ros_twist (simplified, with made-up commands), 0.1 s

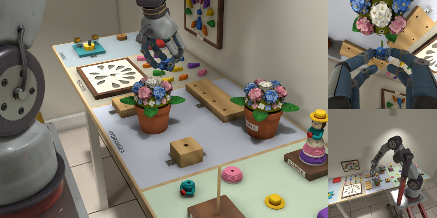R 698 364 170, 22 16 -96, -59 81 0, 29, tips 18 -22 146, 18 23 147, -18 17 146, -18 -18 145. Base. Camera 304 -577 585, 33 81 -48, 92 -39 -4

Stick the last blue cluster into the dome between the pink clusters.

twist: {linear: {x: -0.009, y: -0.011, z: -0.029}, angular: {x: 0.00, y: 0.00, z: 0.09}}
gripper: {position: 0.014}
thumb: {thumb_x: 0.000, thumb_y: 0.000, thumb_z: 0.000}
index: {index_x: 0.000, index_y: 0.000, index_z: 0.000}
middle: {middle_x: 0.000, middle_y: 0.000, middle_z: 0.000}
ring: {ring_x: 0.000, ring_y: 0.000, ring_z: 0.000}
cmd_vel: {linear: {x: 0.000, y: 0.000}, angular: {z: 0.00}}
